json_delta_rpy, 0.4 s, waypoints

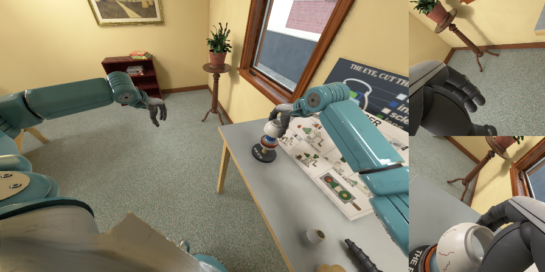R 645 -26 175, 1 0 -100, 88 48 1, 74, tips 15 3 125, 21 92 125, 4 92 125. L 460 431 172, 0 1 -100, -98 -19 0, 32, tips 15 -23 125, 21 -70 125, 4 -70 125. Base. Camera 128 38 544, 63 33 -70, 46 -89 0

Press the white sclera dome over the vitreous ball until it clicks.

{"right": {"position": {"x": 0.7, "y": -0.3, "z": -31.2}, "rotation": {"roll": -0.1, "pitch": 0.2, "yaw": -0.8}, "grip": 0.62, "thumb": {"thumb_x": 1.9, "thumb_y": 34.5, "thumb_z": -4.1}, "index": {"index_x": -1.1, "index_y": -23.6, "index_z": -1.1}, "middle": {"middle_x": 1.1, "middle_y": -8.7, "middle_z": -0.2}}, "left": {"position": {"x": 0.1, "y": 0.0, "z": -0.2}, "rotation": {"roll": 0.2, "pitch": 0.1, "yaw": 0.0}, "thumb": {"thumb_x": 0.1, "thumb_y": 0.6, "thumb_z": 0.0}, "index": {"index_x": 0.0, "index_y": 0.4, "index_z": 0.0}, "middle": {"middle_x": 0.1, "middle_y": -0.1, "middle_z": 0.2}}, "base": {"forward": -0.2, "left": -0.1, "turn_left": 0.0}}
